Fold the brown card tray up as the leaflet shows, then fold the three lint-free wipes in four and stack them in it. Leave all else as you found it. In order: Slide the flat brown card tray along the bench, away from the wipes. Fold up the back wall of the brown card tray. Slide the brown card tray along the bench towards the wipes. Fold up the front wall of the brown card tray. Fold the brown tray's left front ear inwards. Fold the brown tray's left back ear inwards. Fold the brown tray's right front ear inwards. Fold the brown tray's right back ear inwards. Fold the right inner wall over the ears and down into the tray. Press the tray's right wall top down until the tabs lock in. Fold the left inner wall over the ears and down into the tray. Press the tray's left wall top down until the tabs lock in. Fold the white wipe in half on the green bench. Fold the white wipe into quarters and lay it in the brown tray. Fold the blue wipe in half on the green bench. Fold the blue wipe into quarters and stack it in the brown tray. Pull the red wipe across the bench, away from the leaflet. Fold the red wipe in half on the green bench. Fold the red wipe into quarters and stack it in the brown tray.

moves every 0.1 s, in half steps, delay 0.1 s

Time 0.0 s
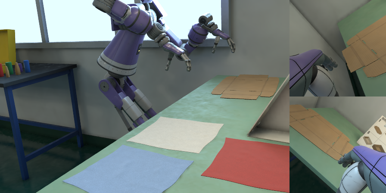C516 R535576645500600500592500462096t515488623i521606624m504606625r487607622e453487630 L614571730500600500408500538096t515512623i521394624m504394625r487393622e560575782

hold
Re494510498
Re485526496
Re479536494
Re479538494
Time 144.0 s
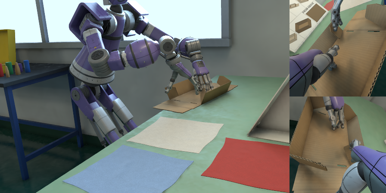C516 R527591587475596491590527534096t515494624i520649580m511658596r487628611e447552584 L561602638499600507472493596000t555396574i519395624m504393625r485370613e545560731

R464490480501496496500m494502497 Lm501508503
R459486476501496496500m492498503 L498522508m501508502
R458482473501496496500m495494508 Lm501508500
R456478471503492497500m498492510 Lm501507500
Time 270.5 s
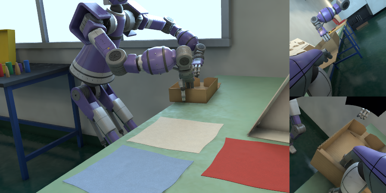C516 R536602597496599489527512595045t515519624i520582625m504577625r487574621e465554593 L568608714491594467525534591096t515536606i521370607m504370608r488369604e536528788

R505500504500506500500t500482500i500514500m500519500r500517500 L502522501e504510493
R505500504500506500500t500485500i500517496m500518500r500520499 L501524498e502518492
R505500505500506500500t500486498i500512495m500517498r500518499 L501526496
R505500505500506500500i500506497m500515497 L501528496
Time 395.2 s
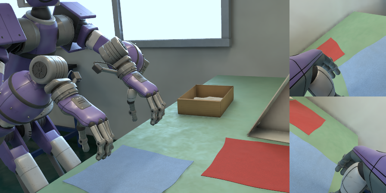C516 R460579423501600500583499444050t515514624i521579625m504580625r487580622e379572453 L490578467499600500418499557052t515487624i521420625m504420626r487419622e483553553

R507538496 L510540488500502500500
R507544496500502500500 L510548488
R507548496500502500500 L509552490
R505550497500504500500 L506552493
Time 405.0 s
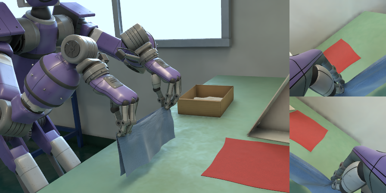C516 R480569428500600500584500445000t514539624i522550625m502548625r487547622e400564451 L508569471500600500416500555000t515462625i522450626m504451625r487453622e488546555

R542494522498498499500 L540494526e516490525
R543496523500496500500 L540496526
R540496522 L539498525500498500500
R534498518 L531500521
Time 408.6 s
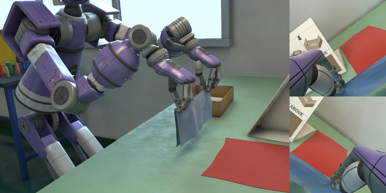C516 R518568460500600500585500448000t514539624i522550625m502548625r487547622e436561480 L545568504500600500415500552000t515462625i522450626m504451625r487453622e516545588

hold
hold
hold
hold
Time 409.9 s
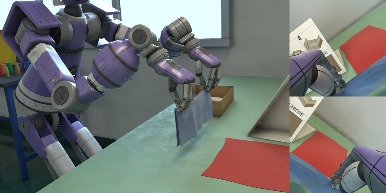C516 R518568460500600500585500448000t514539624i522550625m502548625r487547622e436561480 L545568504500600500415500552000t515462625i522450626m504451625r487453622e516545588

R488524505497500495500 L490524507497500495500
R485530508496500493500 L487528509496500493500
R483532510496500493500 L483532510496500493500
R480534511496500493500 L480534511496500493500
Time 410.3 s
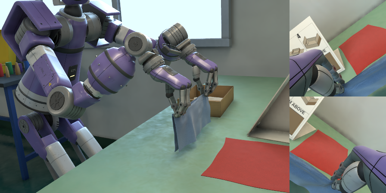C516 R516573462504600498585496448000t514539624i522550625m502548625r487547622e432565482 L543573506503600498415504552000t515462625i522450626m504451625r487453622e515548591

R480532513494500492500 L480534513494500492500
R477532514493500490500 L477532514493500490500
R475532514493500488500 L477532516493500488500
R475530516493500488500 L475530516493500488500
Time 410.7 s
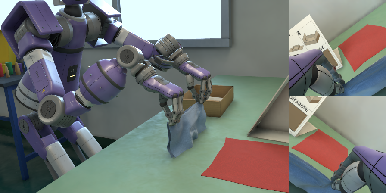C516 R511580464510599494584488448000t514539624i522550625m502548625r487547622e423572484 L538579508510599493415512552000t515462625i522450626m504451625r487453622e513555597

R475530516493500490500 L473530515494500490500
R472530517493500490500 L472530517494500490500
R470530517493500490500 L472530517493500490500
R470528517493500488500 L472528519493500488500e487520532
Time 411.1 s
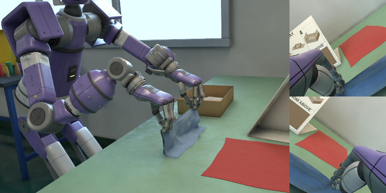C516 R506586467518598488583478449000t514539624i522550625m502548625r487547622e412578488 L533586511518598489417521551000t515462625i522450626m504451625r487453622e510560603

R470528517495500488500 L470528519493500488500e487518530
R470526517494500490500 L472526519493500488500
R472526517493500490500 L470526517493500490500
R472526519493500488500 L470526517493500490500
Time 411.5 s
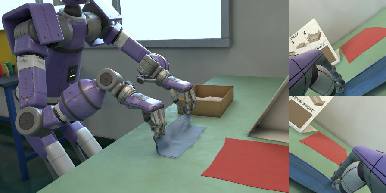C516 R501591471526595484581469450000t514539624i522550625m502548625r487547622e400582492 L527591515526595483419531550000t515462625i522450626m504451625r487453622e507565609

R470526519493500488500 L472526519494500490500
R470524519493500490500 L470524519495500488500
R468524518493500490500 L470524519493500488500
R468524518493500490500 L467524520493500488500
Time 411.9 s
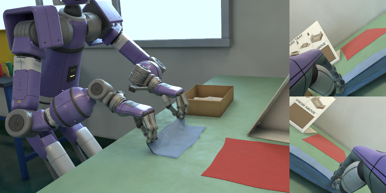C516 R495596475534592479578460452000t514539624i522550625m502548625r487547622e389585499 L521596519534592479422540548000t515462625i522450626m504451625r487453622e503569614

R470522519493500490500 L472522519493500490500
R472518517494500490500 L474520518494500490500e486512519
R477516514496500493500 L477516514496500493500e490508514
R485510508495500495500 L485512510497500495500
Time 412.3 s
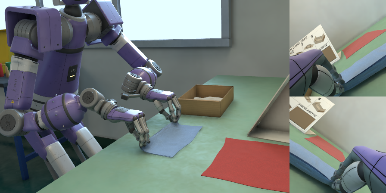C516 R489600478540588475575453454000t514539624i522549625m502548625r487547622e378586506 L516600522541588475425548546000t515462625i522450626m504451625r487453622e499573619

R493506504 L492506506
hold
hold
hold
Rt505535482r500501500 Lt505465482i497521490
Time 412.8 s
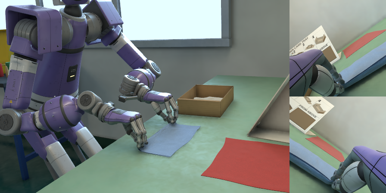C516 R487601479542587474574450455000t514539624i522549625m502548625r487547622e375586509 L514601523542587474426549546000t515462625i522450626m504451625r487453622e497574620

Rt503522491i498490496m502499498r499508501 L500500500t503478490i498509496m500499498r499491501
Rt501495499i499512501m501517501r498524503 Lt501505499i500487501m500486501r498476502
Rt501477500i499528500m500526501r498531500 Lt501525500i500471500m500469501r499470500
Rt501472500i499528499m501527500r500524499 Lt500531501i500470499m500472501r500475499
Ri500518499r502510498 Lt500523500m500483499r502486498
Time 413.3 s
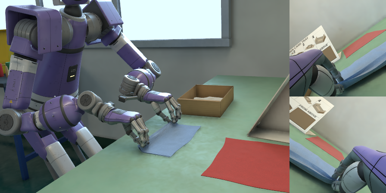C516 R487601479542587474574451455014t515533624i521561626m503563626r486568624e375586509 L514601523542587474426549546016t515467624i521437627m504436626r486432624e497574620

Ri500508499m501508499r502504499 L498504499500500500500t500514500i500493499m500494499
R498506501t500489501i500502500m500503500 Lt500513500
Rt500489501 Lt499513500r500499500
Rt500488501 Lt500514500
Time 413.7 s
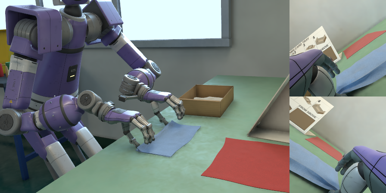C516 R488600479542587473574450455046t515519623i521580625m504580625r487580622e375586509 L515600523542587473426550545049t515482623i521417625m504418625r487418622e497574620

Rt499487501 Lt500515500
Rt499487501 Lt500516501
Rt499486501 L498508501t500516501
R497506503t499486500 L495506503t500517501
R493504504502500501500t499485500 L490506506t499517500
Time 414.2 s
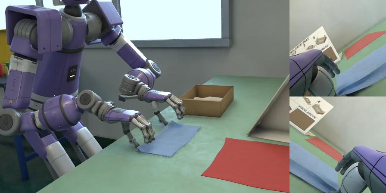C516 R487600479542587473574450455048t515517624i521580625m504580625r488581622e375586509 L515600523542587473426550545052t515484624i521418625m504418625r487417622e498574620

R485504508t499485500 L485506510t499517500
R480504511 L480506513t499516499
R477504516 L475506516t499516499
R475500516t500489500 L472502517
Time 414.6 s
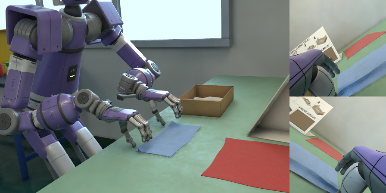C516 R485599480542587474574450454053t515512624i521580625m504580625r488581622e373585510 L512599524542587473426550545056t515489625i521418625m504418625r487417622e497574621

R475492516501500502500 L473492515503500503500t499513499
R478480512502500507500t500493500e487490486 L476482512505500505500t499510499e503498497
R483466508504500507500t500501500 L483468508504500507500t500504499
R490456506506500508500t500509500 L490458506506500508500t501491500
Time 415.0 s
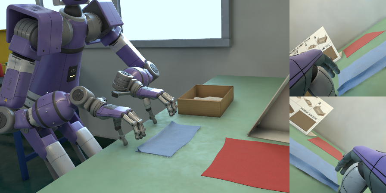C516 R480597484540588475575452454063t515502625i521580625m504580625r488581622e369584510 L507597528540588475425547546069t514502624i521418625m504418625r487417622e496575622

R498456501507500510500t500510500 L498456501507500510500t501488501
R505458497506500514500 L505456497507500512500t500489501
R512464493508500515500 L510462493509500513500
R517466490509500513500 L515466490509500513500
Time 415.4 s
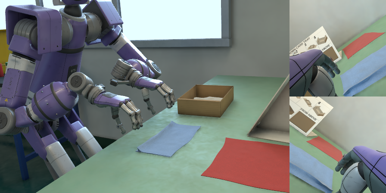C516 R479588484534592479578460452054t515512625i521580625m504580625r488581622e374583504 L506589528534592479422540548059t515491624i521418625m504418625r487417622e498573619

R515472490507500510500 L515472490507500510500t500499500e520484474
R513480491504500507500 L515480492504500507500e518484482
R508488494 L508488494
R505496497501500502500
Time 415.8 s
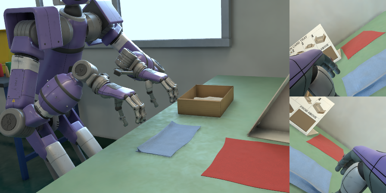C516 R482583482527595484581469450053t515513625i521580625m504580625r488581622e384583497 L509583527527595483419532550056t515489625i521418625m504418625r487417622e502570614

R500500500 L500500500
hold
hold
R501500496 L501500496501506502500
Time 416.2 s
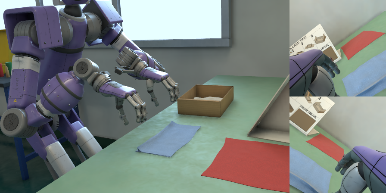C516 R482582482526595484581470450053t515513625i521580625m504580625r488581622e386583496 L509582526526595483419531550056t515489625i521418625m504418625r487417622e502570613

R503500490499500502500 L505500491503512503500
R506498485501500502500 L506500485503518503500
R507498481503500505500 L507500481505524504500
R508498477503500505500 L508500479505530505500
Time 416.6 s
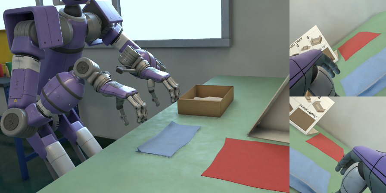C516 R483582480525596485581471450053t515513625i521580625m504580625r488581622e388583494 L510582524523596483424528558056t515489625i521418625m504418625r487417622e504568614

R509498476503500505500 L508500477507532506500
R509498476503500505500 L508500477507532506500
R508498477503500505500 L507502477507532506500
R508498477505500505500 L507502477505532505500e522472504
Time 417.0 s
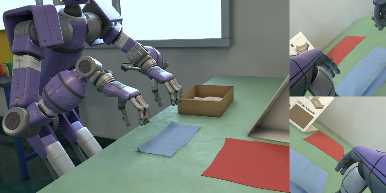C516 R484582476521597487582475449053t515513625i521580625m504580625r488581622e390582492 L511582520516597484436523573056t515489625i521418625m504418625r487417622e507564615

R509496476505500505500 L505500476504532507500
R509496476503500505500 L502502478507532506500
R507498475503500505500 L502502478507534506500
R507496475503500505500 L500500477505532504500
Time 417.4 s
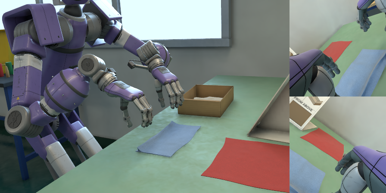C516 R486581471517598489583480449053t515513625i521580625m504580625r488581622e394580488 L511583515508599485454517587056t515489625i521418625m504418625r487417622e512559615

R509496476503500505500 L500502477504532501500
R509496476503500505500 L496504476504532501500
R509498476503500505500 L499506475506534502500
R509498476503500505500 L497508474506532500500
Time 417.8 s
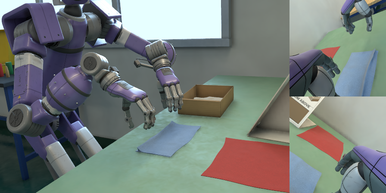C516 R488580466514599491584484448053t515513625i521580625m504580625r488581622e397578485 L511583510504599488476513596056t515489625i521418625m504418625r487417622e514555612

R508498477503500505500 L497510474506532500500
R508498477503500505500 L496510476506532500500
R509498476503500505500 L496512476506534502500
R509498476505500505500 L496516478506532500500
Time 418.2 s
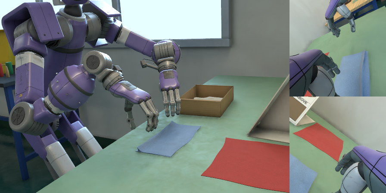C516 R489580461510599494585488448053t515513625i521580625m504580625r488581622e401576482 L510585505501600492499508600056t515489625i521418625m504418625r487417622e516552606

R509496476505500505500 L494516476504532499500
R507496475503500505500 L494518477504532499500
R507498475503500505500 L495520480506534502500
R509498476503500505500 L497522482506534500500
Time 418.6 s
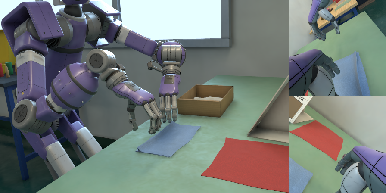C516 R491580456506600497585493448053t515513625i521580625m504580625r488581622e404573479 L509589501500600496522504597056t515489625i521418625m504418625r487417622e516550599

R509498476503500505500 L497526482506532500500
R508498477503500505500 L497538487504526499500
R508498479503500505500 L497546489500522500500
R507498483501500504500 L498548493500518500500
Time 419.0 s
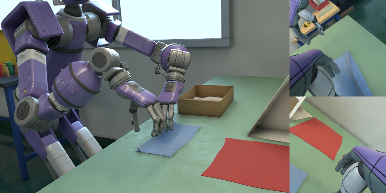C516 R492579451502600499585497448053t515513625i521580625m504580625r488581622e408570477 L508594497500600500544500590056t515489625i521418625m504418625r487417622e514550591

R505498489 L499538496500512500500
L501524498500508500500
hold
hold
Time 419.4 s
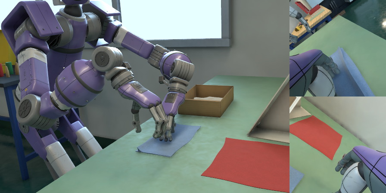C516 R493579449500600499585499448053t515513625i521580625m504580625r488581622e410569476 L508603496499600500552500585056t515489625i521418625m504418625r487417622e511552587

hold
L500502500
L500506500
L500508500
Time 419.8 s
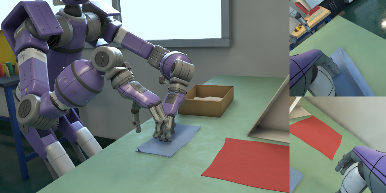C516 R493579449500600499585499448053t515513625i521580625m504580625r488581622e410569476 L508603496499600500553500585056t515489625i521418625m504418625r487417622e511552587

L500508500
L500510500
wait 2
Lm500499501
hold
Lt500499500m500498501
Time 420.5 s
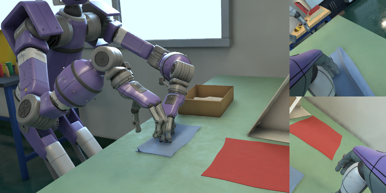C516 R493579449500600499585499448053t515513625i521580625m504580625r488581622e410569476 L508603496499600500553501585056t515489624i521418625m504419625r487417622e511553587

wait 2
Lt500495500i500505500m500504500r500505500
L499508502m500505500
Li500505500r500505500
Lt500495500i500505500m500505500r500505500
Li500505500m500505500r500505500
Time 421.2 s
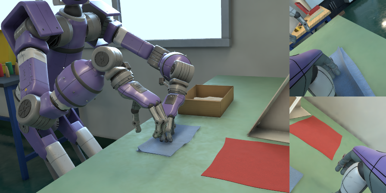C516 R493579449500600499585499448053t515513625i521580625m504580625r488581622e410569476 L508603496499600500553501585050t515487624i521422625m504422625r487422622e511553587

L501510502t501495500i500505500r500506500
Lt501495500i500505500m500504500r500506500
Lt501495500i500505500m500504500r500506500
L499508502t500495500i500505500m500504500r500506500
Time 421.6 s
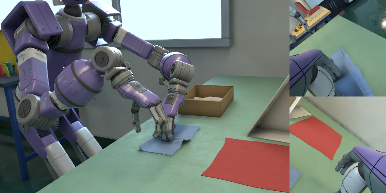C516 R493579449500600499585499448053t515513625i521580625m504580625r488581622e410569476 L508603496499600500553501585042t515485624i521427625m504428625r487429622e511553587

Lt500494500i500505500m500504500r500506500
Lt500494500i500505500m500504500r500506500
Lt501494500i500505500m500504500r500506500
Lt501494500i500505500m500504500r500506500
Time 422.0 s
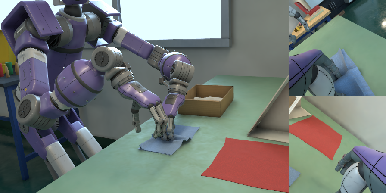C516 R493579449500600499585499448053t515513625i521580625m504580625r488581622e410569476 L508603496499600500553500585031t514480625i521434625m504433625r487438622e511553587

Lt501494500i500505500m500504501r500506500
Lt501493500i500505500m500504501r500506500
Lt500493500i500505500m500505500r500506500
Lt500493500i500505500m500505500r500506499
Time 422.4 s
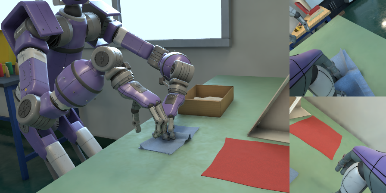C516 R493579449500600499585499448053t515513625i521580625m504580625r488581622e410569476 L508603496499600500553501585022t515475625i521439625m504438625r487444622e511553587

L501510502t500493500i500505500m500505500r500506499
Lt501493500i500506500m500505500r500505500
Lt501493500i500506500m500505500
Lt501492500i500506500m500505500
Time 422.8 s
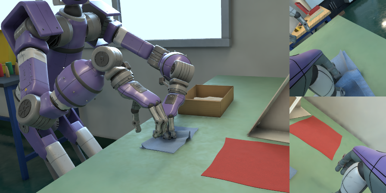C516 R493579449500600499585499448053t515513625i521580625m504580625r488581622e410569476 L508603496499600500553501585009t514468625i521444626m504444625r487451622e511553587

L499510502t500492499i500507499m500505500
Lt500496499m500506500
L500508500t501493498m500501499
Lt502480493i498510496m500504497
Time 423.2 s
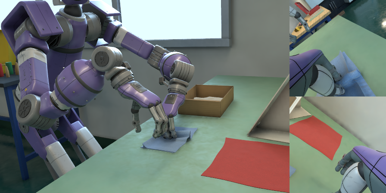C516 R493579449500600499585499448053t515513625i521580625m504580625r488581622e410569476 L508603496499600500553501585001t515465626i522449626m504449626r487453622e511553587

Lt504467486i497517492m500507495
L499508502t505460480i497523489m501510494
hold
hold
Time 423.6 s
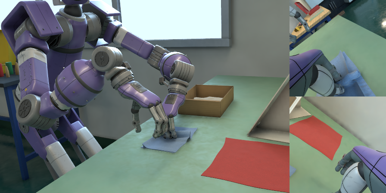C516 R493579449500600499585499448053t515513625i521580625m504580625r488581622e410569476 L508603496499600500553500585000t515463625i521449626m504449625r487453622e511553587

L500510500
hold
hold
L499508502
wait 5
L500510500
hold
hold
L499508502
hold
hold
